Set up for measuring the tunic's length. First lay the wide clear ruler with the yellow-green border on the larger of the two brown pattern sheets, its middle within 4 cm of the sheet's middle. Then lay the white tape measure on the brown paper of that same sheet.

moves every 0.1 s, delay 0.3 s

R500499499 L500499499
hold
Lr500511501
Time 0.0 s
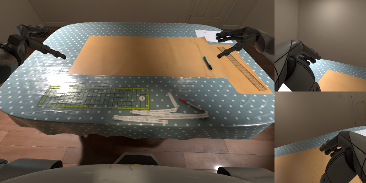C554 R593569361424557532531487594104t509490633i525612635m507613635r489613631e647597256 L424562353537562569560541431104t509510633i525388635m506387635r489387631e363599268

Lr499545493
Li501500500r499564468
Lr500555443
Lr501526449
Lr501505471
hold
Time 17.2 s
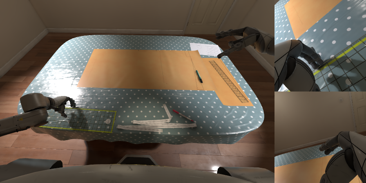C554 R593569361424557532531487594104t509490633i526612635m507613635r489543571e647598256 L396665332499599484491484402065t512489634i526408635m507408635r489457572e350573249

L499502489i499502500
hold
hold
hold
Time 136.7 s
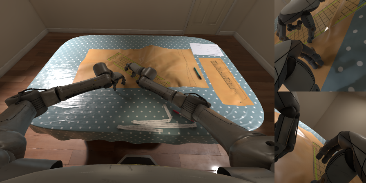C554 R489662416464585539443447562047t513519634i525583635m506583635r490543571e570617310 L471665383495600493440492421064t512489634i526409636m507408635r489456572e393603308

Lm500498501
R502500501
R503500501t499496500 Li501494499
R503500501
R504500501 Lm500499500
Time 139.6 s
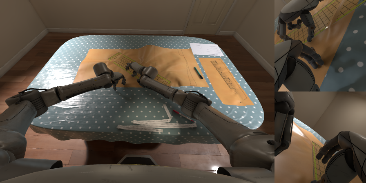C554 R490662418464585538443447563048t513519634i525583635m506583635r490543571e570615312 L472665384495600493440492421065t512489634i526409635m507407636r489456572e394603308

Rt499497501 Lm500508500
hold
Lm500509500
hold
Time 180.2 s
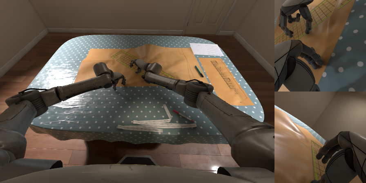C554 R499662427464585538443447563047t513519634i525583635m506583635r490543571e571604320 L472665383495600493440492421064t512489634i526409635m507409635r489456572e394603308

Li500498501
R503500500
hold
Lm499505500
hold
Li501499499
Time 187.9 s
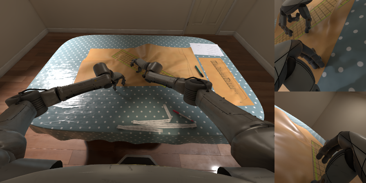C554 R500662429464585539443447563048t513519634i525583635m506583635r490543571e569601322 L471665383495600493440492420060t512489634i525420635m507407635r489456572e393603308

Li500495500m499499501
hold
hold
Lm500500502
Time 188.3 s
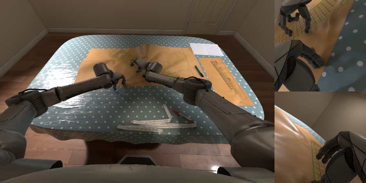C554 R500662429464585539443447563048t513519634i525583635m506583635r490543571e569601322 L471665383495600494440492421064t512489634i525411635m507407635r489456572e393603308

hold
Lm500501502
Rt500498500
hold
hold
Lm499501501
R502500499
Lm500502501
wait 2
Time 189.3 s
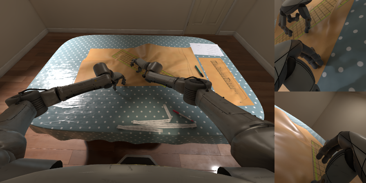C554 R500662429464585539443447563048t513519634i525583635m506583635r490543571e569601322 L471665383495600494440492421065t512489634i525409635m507408635r489456572e393603308

hold
hold
Lm499503501
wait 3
R502501499 Lm500503501
Lm500504501
hold
R502500499
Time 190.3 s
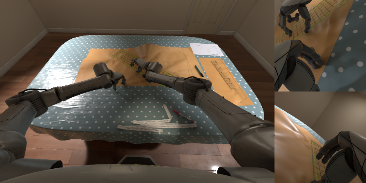C554 R500662429464585539443447563048t513519634i525583635m506583635r490543571e568600322 L472665383495600494440492421064t512489634i525409635m507408635r489456572e393603308

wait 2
Lm500504501
hold
R502500499
L499505497
Lm500505500
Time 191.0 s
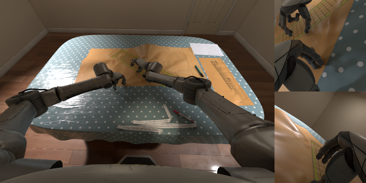C554 R500662429464585539443447563048t513519634i525583635m506583635r490543571e568600322 L472665383495600494440492421064t512489634i525409635m507408636r489456572e393603308

R502500499
hold
hold
R502500499
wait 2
R502500499
Rt500499501 Lm499506500
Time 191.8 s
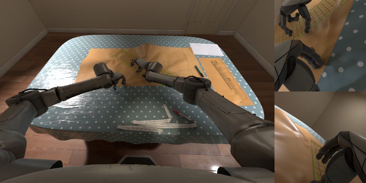C554 R500662430464585538443447563048t513519634i525583635m506583635r490543571e568600322 L472665383495600494440492421064t512489634i525409635m507408635r489456572e393603308

Lm499506500
R502500499 Lm499506501
Rt500498500
Lm500506501
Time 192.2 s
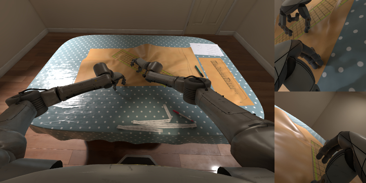C554 R500662430464585538443447563048t513519634i525583635m506583635r490543571e568600322 L472665383495600494440492421064t512489634i525409635m507408635r489456572e393603308

hold
hold
Lm500506500
hold
R502500499
Rt500497500
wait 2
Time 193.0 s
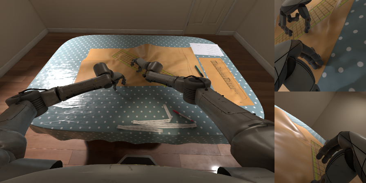C554 R500662430464585538443447563047t513519634i525583635m506583635r490543571e568600322 L472665383495600494440492421064t512489634i525409635m507409636r489456572e393603308

R502500499
hold
hold
R502500499
hold
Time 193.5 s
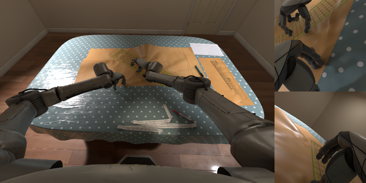C554 R500662430464585538443447563048t513519634i525583635m506583635r490543571e568599323 L472665383495600494440492421064t512489634i525409635m507409635r489456572e393603308

R502500499
hold
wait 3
R502500499
hold
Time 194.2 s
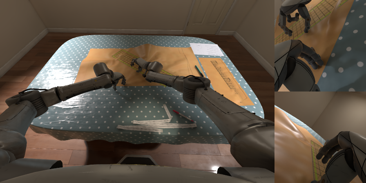C554 R500662430464585538443447563048t513518634i525583635m506583635r490543571e567599323 L472665383495600494440492421064t512489634i525409635m507409635r489456572e393603308

R503500499 Lm500507499
Rt500498501
hold
hold
Rt500498500 Li500501501m500497501
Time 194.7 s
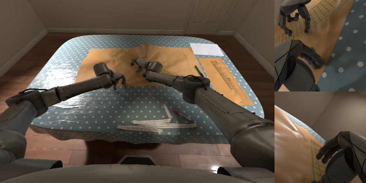C554 R500662430464585538443447563048t513518634i525583635m506583635r490543571e567599323 L472665383495600494440492421064t512489634i525409635m507409635r489456572e393603308

R502501499 Li500502501m500494501
hold
hold
R502500499 Li500503500m500497500
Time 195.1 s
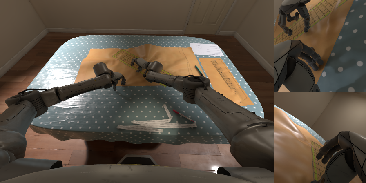C554 R500662431464585538443447563048t513519634i525583635m506583635r490543571e567599323 L471665383495600493440492421063t512489634i525407635m507412635r489456572e393603308

hold
Lm500497500
hold
R503500499 Li500504500m500497500
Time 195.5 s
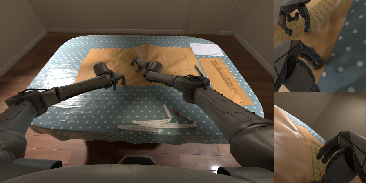C554 R500662431464585538443447563048t513519634i525583635m506583635r490543571e567599323 L471665383495600493440492421064t512489634i525407635m507410635r489456572e393603308

Li500504501
Li500505501
Lm500498501
Lm500500501
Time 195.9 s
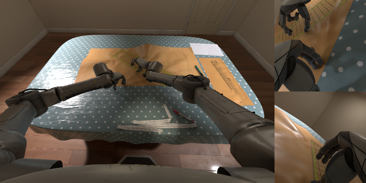C554 R501662431464585539443447563048t513519634i525583635m506583635r490543571e567599323 L472665383495600493440492421065t512489634i526407635m507409635r489456572e393603308

Li500505500m500502500
R502500499
Li500506500
hold
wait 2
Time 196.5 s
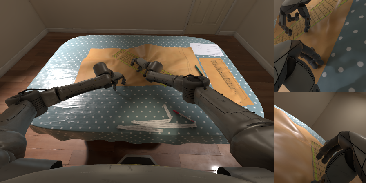C554 R500662431464585539443447563048t513518634i525583635m506583635r490543571e566598323 L472665383495600493440492420065t512489634i526408636m507408635r489456572e393603308

Rt500499500
hold
hold
Li500507499
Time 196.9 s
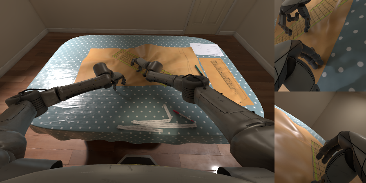C554 R500662431464585538443447563048t513518634i525583635m506583635r490543571e566598323 L472665383495600493440492420065t512489634i526408636m507409635r489456572e393603308

hold
hold
hold
hold
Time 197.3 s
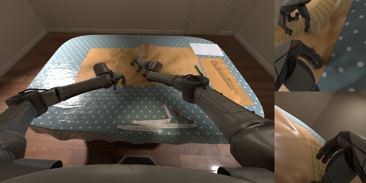C554 R500662431464585538443447563048t513518634i525583635m506583635r490543571e566598323 L472665383495600493440492420065t512489634i526408635m507409635r489456572e393603308

hold
Li500501501m500501501
Li500500501
Li500499501m500501502
Li500498500
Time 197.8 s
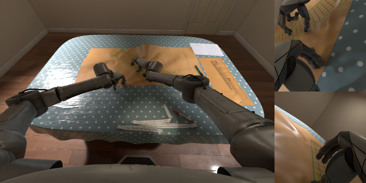C554 R501662431464585539443447563048t513518634i525583635m506583635r490543571e566598323 L471666383495600493440492421062t512489634i526413635m507408634r489456572e393603308

Li500497500m500502501
R502500498
Li500497500
Rt500499501 Li500496500
hold
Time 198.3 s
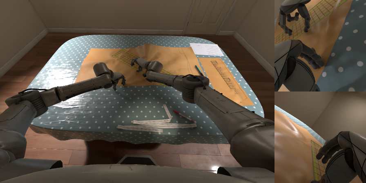C554 R501662431464585539443447563048t513519634i525583635m506583635r490543571e566598323 L471665383495600493440492421063t512489634i526411635m507408635r489456572e393603308

Li500496500
Li500496500
R501500497 Li500496500
R500500497t500498500 Li500495500m500503501
R499500496
R498500495
R498500494t500498499
R498500494t500497499
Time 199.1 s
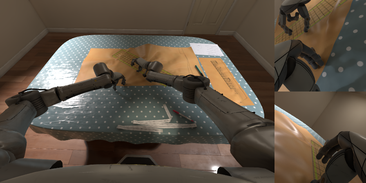C554 R501662431464585539443447563047t513519635i525583635m506583635r490543571e567599323 L471665383495600493440492421064t512489634i525410635m507408635r489456572e393603308

R497498494
R497495495 Li500496500
R497491494
R497484494t500501501
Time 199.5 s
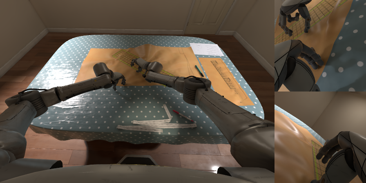C554 R500662429464585539442447562047t514519634i525583635m506583635r490543571e568600322 L471665383495600493440492421064t512489634i525409635m507409635r489456572e393603307

R497479494
R498476494 Li501496500
R504475493499501500500t500501500
R513477491498503500500
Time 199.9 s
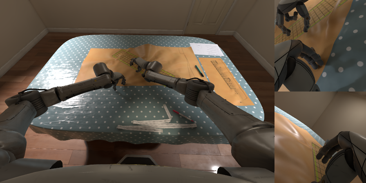C554 R498659428464585539442447562050t513517634i525583635m506583635r490543571e572602320 L471665383495600493440492421064t512489634i525409635m507409635r489456572e393603307

R525482489497505499500
R537485489496507498500 Lm500503501
R546488488494509498500 Li500497500
R550490487494510498500
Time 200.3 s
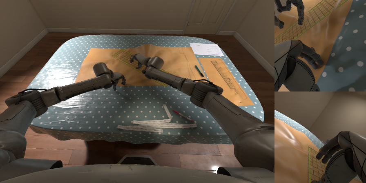C554 R502648425466586538444449565048t513518634i525583635m506583635r490543571e583605317 L471665383495600493440492421065t512489634i526408635m507409635r489456572e393603307

R552491487494510498500e538496487 Li500498500
R552491487493510498500
R552491488493511497500
R553491488493511497500
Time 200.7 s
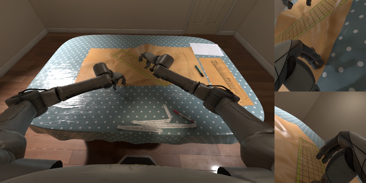C554 R522643419474590536453456576048t513519634i525583635m506583635r490543571e600606310 L471665383495600494440492421065t512489634i526408635m507409635r489456572e393603307

R552493488493510497500
R552496489493510497500 Li500499500
R552501491493511497500
R552505493493511498500e521487490
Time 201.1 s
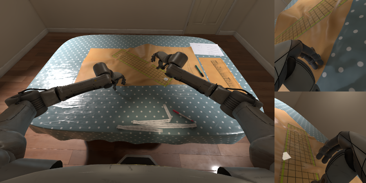C554 R542640415482593531463464585048t513519634i525583635m506583635r490543571e611603305 L471665383495600494440492421064t512489634i526408635m507409635r489456572e393603307

R552510494492511497500e518488492 Lm501502500
R552513496493511497500e513492493
R551515497493511497500
R551515497493511497500
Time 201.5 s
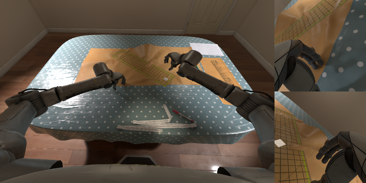C554 R564640410489596524476474593048t513519634i525583635m506583635r490543571e622599298 L471665383495600494440492421064t512489634i526408635m507409636r489456572e393603308

R551515496493511497500 Li500499500
R552515496493511497500
R548514496494511497500
R543512497495510497500 Li501500500
